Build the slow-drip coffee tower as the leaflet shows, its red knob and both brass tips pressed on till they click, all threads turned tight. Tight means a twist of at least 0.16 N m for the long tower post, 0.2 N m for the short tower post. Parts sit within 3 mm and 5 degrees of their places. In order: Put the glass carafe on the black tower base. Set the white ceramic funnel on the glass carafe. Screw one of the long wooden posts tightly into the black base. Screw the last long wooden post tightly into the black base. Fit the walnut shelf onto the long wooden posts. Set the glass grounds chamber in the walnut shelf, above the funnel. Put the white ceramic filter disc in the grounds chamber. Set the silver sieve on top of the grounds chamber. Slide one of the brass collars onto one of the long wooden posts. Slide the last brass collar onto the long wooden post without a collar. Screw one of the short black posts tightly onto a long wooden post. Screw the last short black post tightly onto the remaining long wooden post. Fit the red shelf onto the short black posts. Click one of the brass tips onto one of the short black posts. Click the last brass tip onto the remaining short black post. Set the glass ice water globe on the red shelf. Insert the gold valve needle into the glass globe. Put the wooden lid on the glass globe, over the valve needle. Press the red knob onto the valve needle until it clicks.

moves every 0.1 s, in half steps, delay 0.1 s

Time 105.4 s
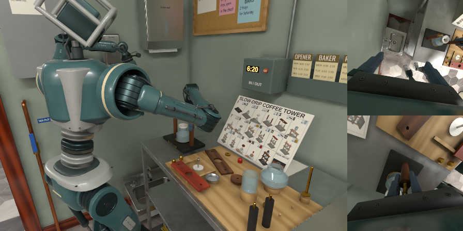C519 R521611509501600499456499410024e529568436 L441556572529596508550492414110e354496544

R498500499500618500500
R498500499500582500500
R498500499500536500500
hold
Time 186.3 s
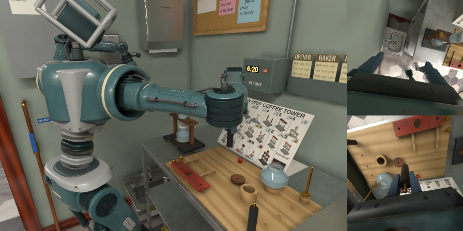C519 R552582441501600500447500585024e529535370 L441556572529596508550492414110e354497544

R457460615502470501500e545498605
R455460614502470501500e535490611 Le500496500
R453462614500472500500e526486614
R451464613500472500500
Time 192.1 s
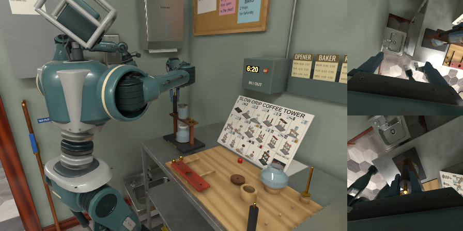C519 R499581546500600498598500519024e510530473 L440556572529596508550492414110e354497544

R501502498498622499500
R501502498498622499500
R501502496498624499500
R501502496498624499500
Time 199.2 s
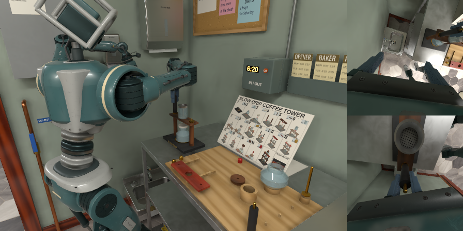C519 R500582546499600501435499424024e512530472 L440556572529596508550492414110e354497544

R501500498498536499500
hold
hold
R501500498500500500511
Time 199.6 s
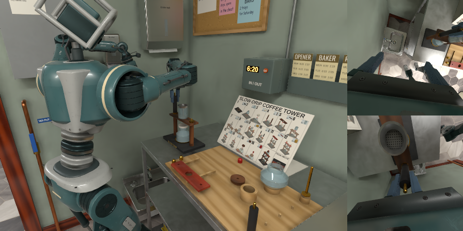C519 R500582546499600501412500453024e512530472 L440556572529596508550492414110e354497544

hold
hold
hold
R498500501498496499500
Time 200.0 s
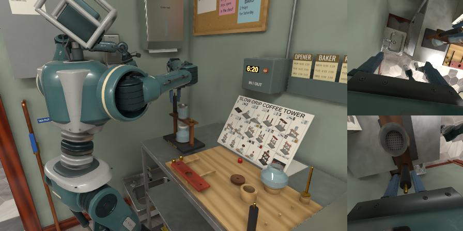C519 R500582546499600501412500453035e513530471 L441556572529596508550492414110e354497544

R500500500498462499500
R500500500500420500500
R499500502499396502500
R499500502499390502500
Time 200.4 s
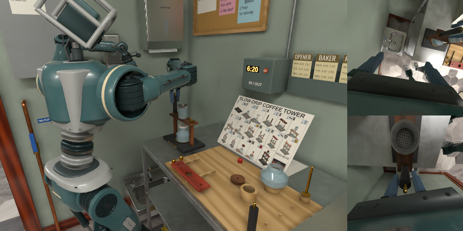C519 R500582546499600500436499423035e512530472 L440556572529596508550492414110e354497544

R499500502500388500500
R500500500500388500500
R500500500500388500500
R500500500500388500500
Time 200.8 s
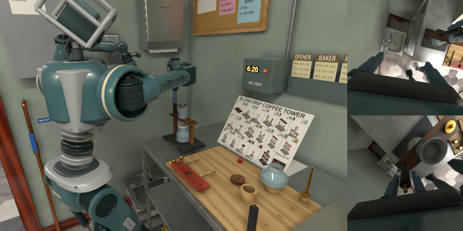C519 R500582546498600498511499401035e511531473 L440556572529596508550492414110e354497544

R499500502502388501500
R499500502500388500500
R500500500500388500500
R500500500500388500500
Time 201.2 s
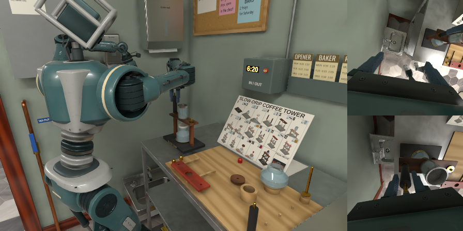C519 R499582546499600498574499433035e510531473 L440556572529596508550492414110e354497544

R500500500500388500500
R500500500500388500500
R498500499499388502500
R500500500499388502500
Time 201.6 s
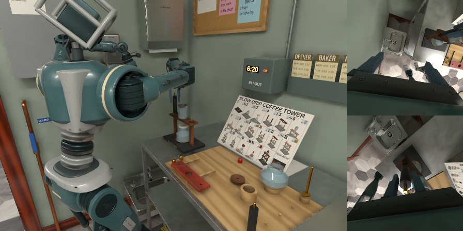C519 R499582546500600498598500518035e510531473 L440556572529596508550492414110e354497544

R500502500500388500500
R498500499500388500500
R498500499500388500500
R500500500500388500500
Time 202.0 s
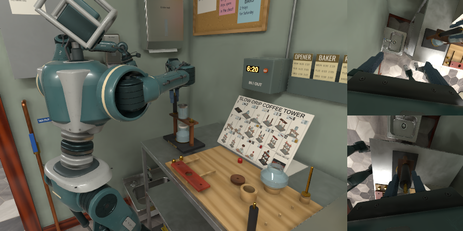C519 R499582546501600498554501584035e510531473 L440556572529596508550492414110e354497544

R501500498500388500500
R501500498499390502478
R500500500499424502500
R500500500500468500500
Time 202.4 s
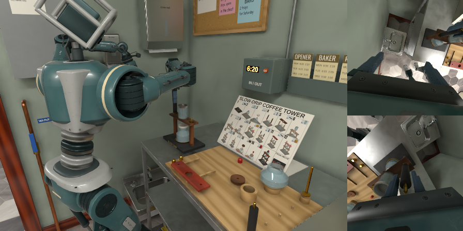C519 R499582546501600499478501598029e511531472 L440556572529596508550492414110e354497544

R500500500
R500500500500504500500
R500500500500542500500
R500500500500588500500
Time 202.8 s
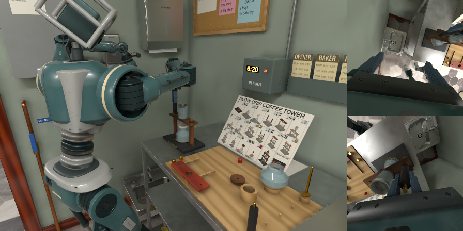C519 R499582546501600500473501596024e511531472 L440556572529596508550492414110e354497544

R500500500500616500500
R500500500500622500500
R500500500498622499500
R500500500498622499500
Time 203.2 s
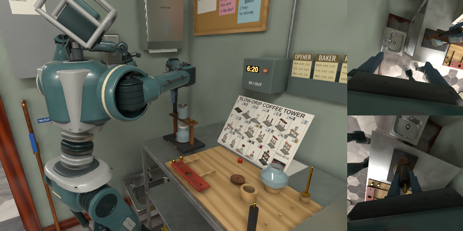C519 R499582546501600499545501589024e511531473 L440556572529596508550492414110e354497544

R500500500498624499500
R502500501498624499500
R501500498498624499500
R501500498498624499500
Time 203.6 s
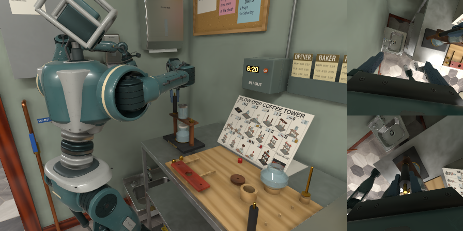C519 R499582546500600498600501509024e510531473 L440556572529596508550492414110e354497544

R501500498498624499500
R501500498498622499500
R501500498498622499500
R501500498498624499500
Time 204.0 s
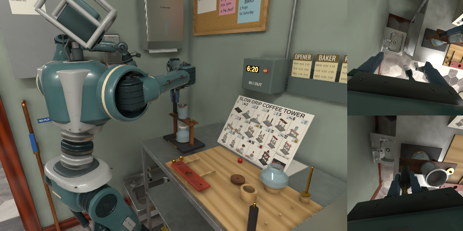C519 R500582546499600499569500428024e511531473 L440556572529596508550492414110e354497544

R501500498498624499500
R501500498498624499500
R501500498499622502500
R501500498499622502500
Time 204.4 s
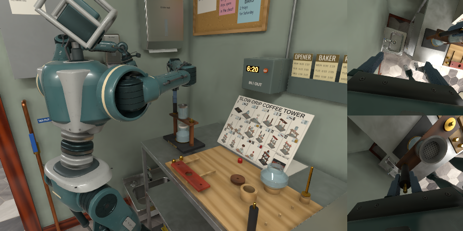C519 R500582546499600500486500401024e512531472 L440556572529596508550492414110e354497544

R499500498500624500500
R498500499500622500500
R500500500499584502500
hold
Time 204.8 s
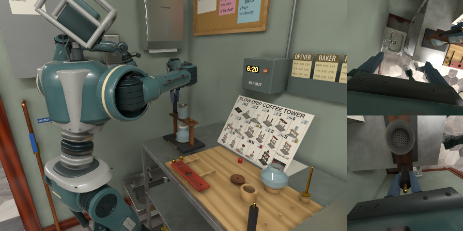C519 R500582546499600500421500439024e512530472 L440556572529596508550492414110e354497544

R500500500500506500500
hold
hold
R500500500499500502511
hold
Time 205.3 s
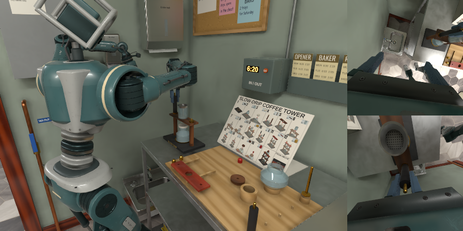C519 R500582546499600501412500452024e512530472 L440556572529596508550492414110e354497544

R500500500500500500500
hold
R500500500500498500500
R500500500500460500500
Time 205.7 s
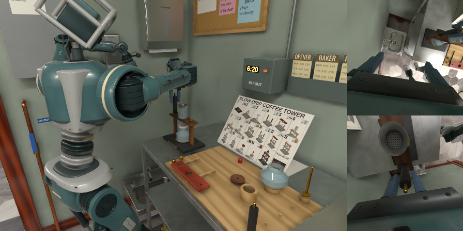C519 R500582546499600500412499452035e512530472 L440556572529596508550492414110e354497544

R500500500500414500500
R500500500500388500500
R500500500500382500500
R499500502500380500500
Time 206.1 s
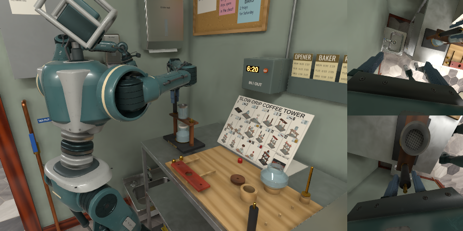C519 R500582546498600500456499410035e512531472 L440556572529596508550492414110e354497544

R499500502500380500500
R500500500500378500500
R500500500500378500500
R499500502500380500500
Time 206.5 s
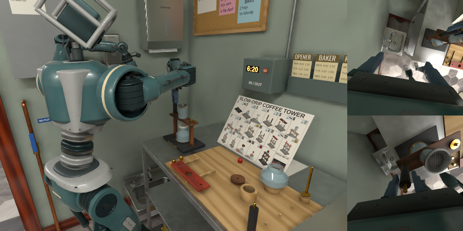C519 R500582546498600499532499405035e511531473 L440556572529596508550492414110e354497544

R499500502500380500500
R500500500500380500500
R500500500499380502500
R498500499499380502500
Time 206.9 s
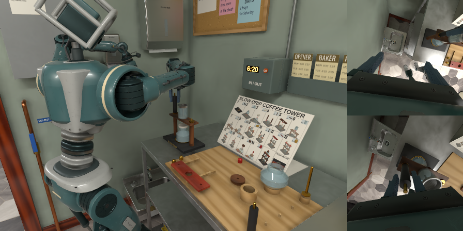C519 R499582546499600498593500464035e510531473 L440556572529596508550492414110e354497544

R498500499500380500500
R500500500500380500500
R500500500500380500500
R500500500500380500500
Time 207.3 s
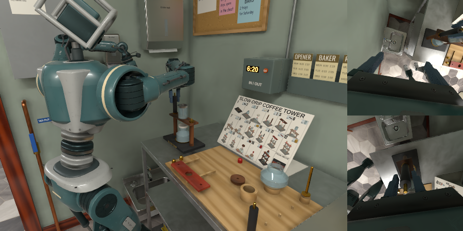C519 R499582546501600498582501558035e510531474 L440556572529596508550492414110e354497544

R500500500500380500500
R501500498499380502500
R501500498499384502478
R500500500500420500500
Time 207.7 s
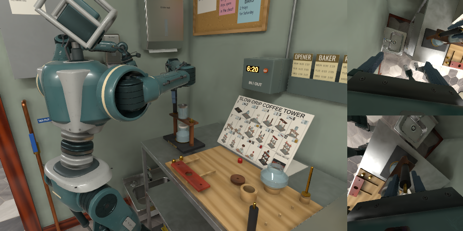C519 R499582546501600499508501600035e511531473 L440556572529596508550492414110e354497544

R500500500500466500500
R500500500500492500500
R500500500500502500500
R498500499500538500500
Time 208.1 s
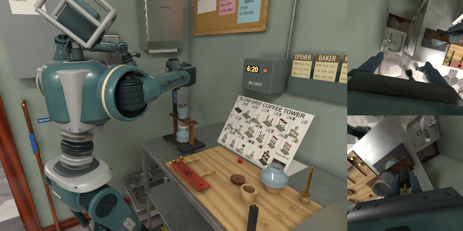C519 R499582546501600499483501598024e511531473 L440556572529596508550492414110e354497544

R500500500500582500500
R500500500500606500500
R500500500500612500500
R500500500500614500500
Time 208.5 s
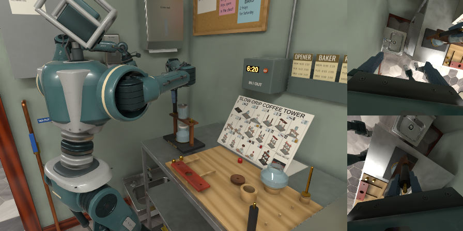C519 R499582546501600499540501592024e511531473 L440556572529596508550492414110e354497544

R499500502500612500500
R500500500500612500500
R500500500500614500500
R502500501500614500500
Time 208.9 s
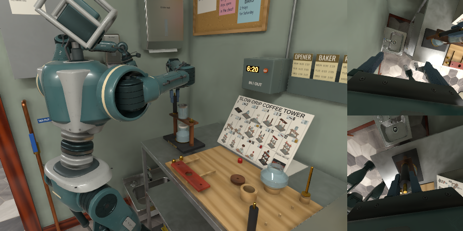C519 R499582546500600498591501542024e510531473 L441556572529596508550492414110e354497544

R502500501500614500500
R500500500500614500500
R500500500498612499500
R500500500498612499500
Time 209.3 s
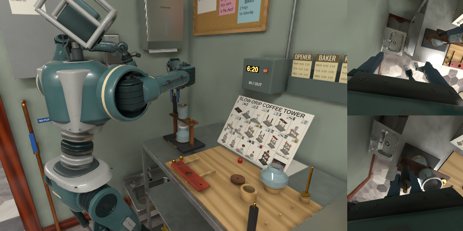C519 R499582546499600498592500462024e511531473 L440556572529596508550492414110e354497544

R501500498498614499500
R502500499498614499500
R501500498498614499500
R501500498498612499500
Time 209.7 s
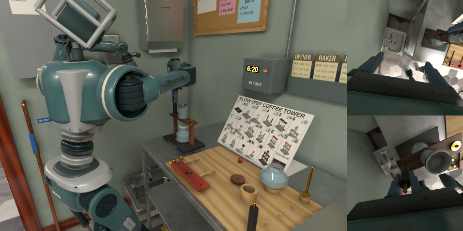C519 R500582546498600499525500403024e511531473 L440556572529596508550492414110e354497544

R501500498498612499500
R501500498498614499500
R501500498498612499500
R501500498498576499500
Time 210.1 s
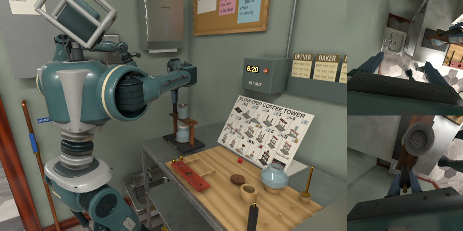C519 R500582546499600500446500416024e512531472 L440556572529596508550492414110e354497544

R501500498498532499500
hold
hold
R501500498500514500500
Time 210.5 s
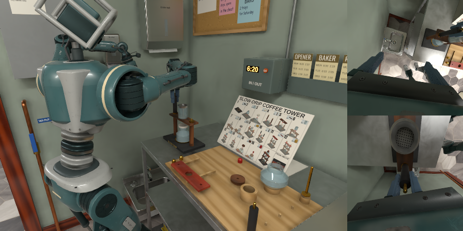C519 R500582546499600501428500431024e512531472 L440556572529596508550492414110e354497544

R501500498500524500500
R501500498498520501500
hold
hold
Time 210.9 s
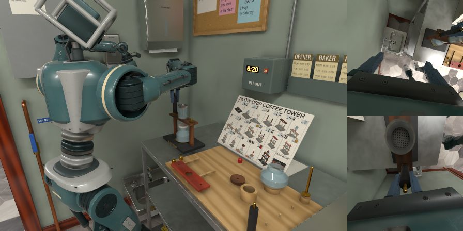C519 R500582546499600500421499439024e512531472 L440556572529596508550492414110e354497544

R501500498500502500512
hold
hold
hold
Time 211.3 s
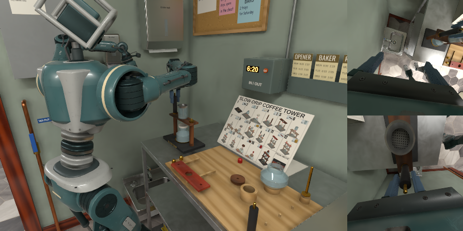C519 R500582546499600501420500439036e512531472 L441556572529596508550492414110e354497544

R499496502
R499474502
R500452500
R501444496
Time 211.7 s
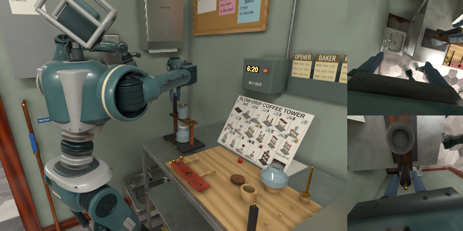C519 R500579546499600501420499440036e512530472 L441556572529596508550492414110e354497544

R509452488500496500500
R532466467500486500500
R552478445500476500500
R568488423498468499500
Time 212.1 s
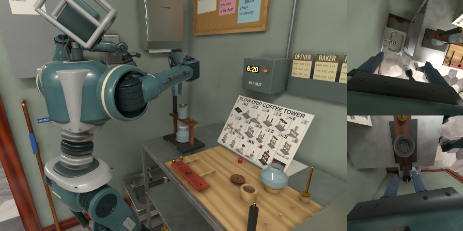C519 R502570543499600501423500436036e515525469 L440556572529596508550492414110e354497544

R576496408498462499500
R578502403500460500500
R574504400500460500500
R569506396498462499500
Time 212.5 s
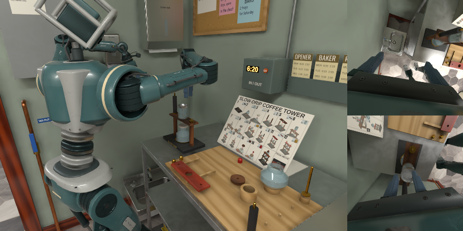C519 R520569522499600501445500416036e530525451 L441556572529596508550492414110e354497544

R565508395498462499500
R562508392498462501500
R560510390498460501500
R556510389500460500500
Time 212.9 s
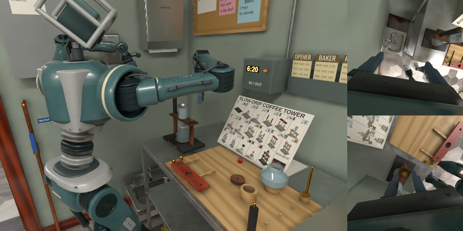C519 R533570499499600500471499404036e539528429 L440556572529596508550492414110e354497544

R553512388500462500500
R547512386500462500500
R543512385498460499500
R540514382498460499500
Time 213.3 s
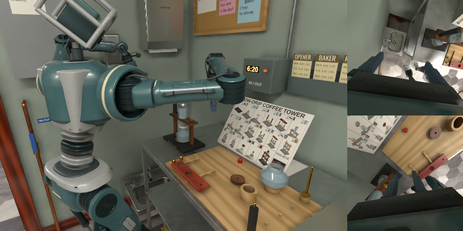C519 R543573478499600500495500400036e541531404 L440556572529596508550492414110e354497544

R538516382498460499500
R534516381500460500500
R529516382500460500500
R524516380501460498500
